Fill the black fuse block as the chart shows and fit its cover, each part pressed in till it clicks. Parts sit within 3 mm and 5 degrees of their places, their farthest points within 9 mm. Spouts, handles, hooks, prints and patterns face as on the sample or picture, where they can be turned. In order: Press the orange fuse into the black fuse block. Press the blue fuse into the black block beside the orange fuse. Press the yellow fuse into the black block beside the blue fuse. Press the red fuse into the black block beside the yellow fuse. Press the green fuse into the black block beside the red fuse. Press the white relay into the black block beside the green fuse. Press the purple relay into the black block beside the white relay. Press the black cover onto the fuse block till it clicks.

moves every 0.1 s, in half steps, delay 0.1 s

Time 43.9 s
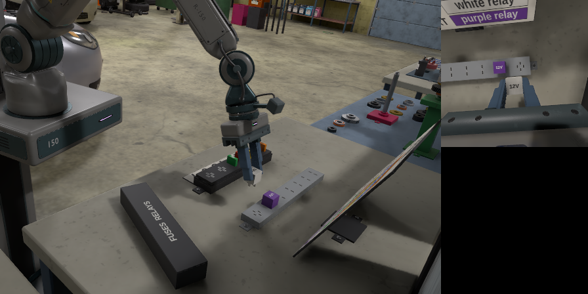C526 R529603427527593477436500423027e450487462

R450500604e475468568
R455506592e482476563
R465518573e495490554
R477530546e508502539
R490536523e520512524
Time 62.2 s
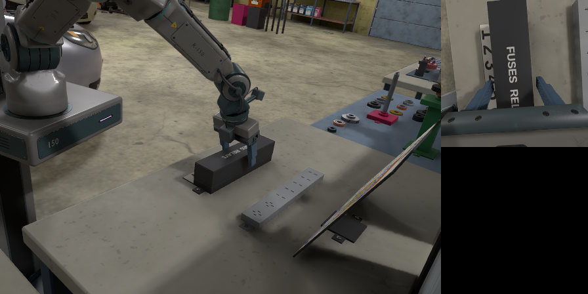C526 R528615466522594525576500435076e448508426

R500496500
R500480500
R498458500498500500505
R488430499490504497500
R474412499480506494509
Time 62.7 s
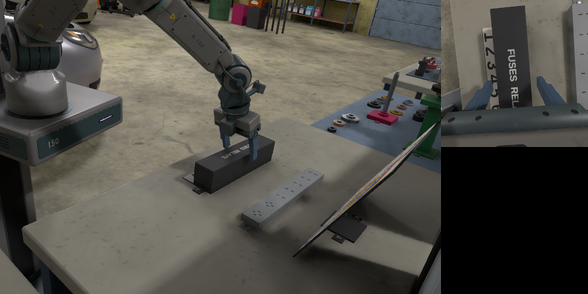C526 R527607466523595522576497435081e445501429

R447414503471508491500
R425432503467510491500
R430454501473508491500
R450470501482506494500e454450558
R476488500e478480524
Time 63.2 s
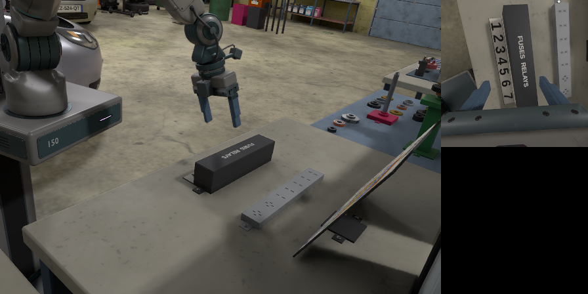C526 R512591467531595498570476433088e429478451

R492496499498502502503
R500500500500500502500
hold
hold
hold
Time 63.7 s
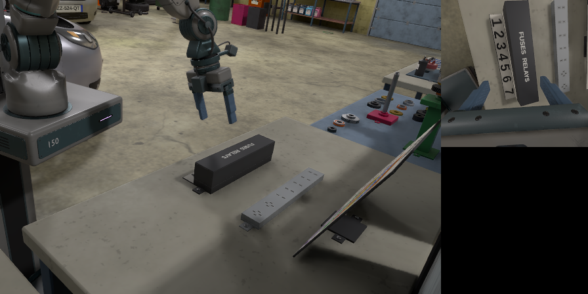C526 R511590466530595497570475433091e428477452

hold
hold
hold
hold
hold
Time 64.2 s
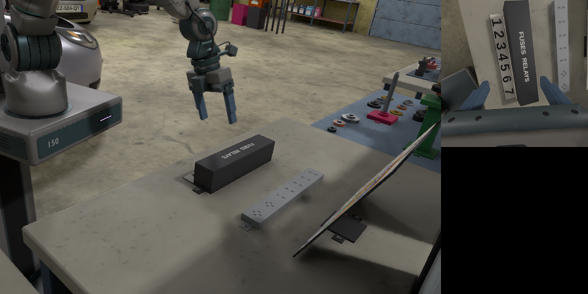C526 R511590466530595497570475433091e428477451

hold
hold
hold
hold
hold
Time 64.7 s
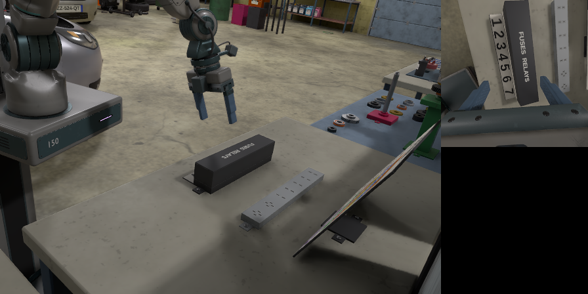C526 R511590466530595497570475433091e428477451

done
